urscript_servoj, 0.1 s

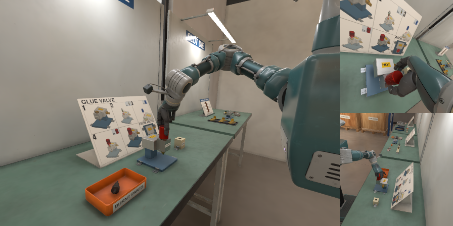R joints 123 32 -122 120 76 -85 124, 498 -105 154, -1 0 -100, 77 -64 -1, 52, tips 15 13 125, 23 80 126, 6 80 125, -10 40 66, -22 39 59. Torso joints 642. Base. Camera 157 412 339, 51 -84 -18, -85 -53 5
servoj([2.1408, 0.5560, -2.1294, 2.0880, 1.3289, -1.4850, 2.1660])
rq_move(117)
set_thumb([0.015, 0.013, 0.125])
set_index([0.023, 0.080, 0.126])
set_middle([0.006, 0.080, 0.125])
set_ring([-0.010, 0.040, 0.066])
set_little([-0.022, 0.039, 0.059])
set_torso([0.642])
set_base([0.000, 0.000, 0.0000])

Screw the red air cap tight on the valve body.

servoj([2.1603, 0.7437, -2.1600, 2.1953, 1.1376, -1.1984, 1.6980])
rq_move(116)
set_middle([0.006, 0.081, 0.125])
set_ring([-0.010, 0.040, 0.065])
set_torso([0.643])
set_base([0.000, 0.000, 0.0003])
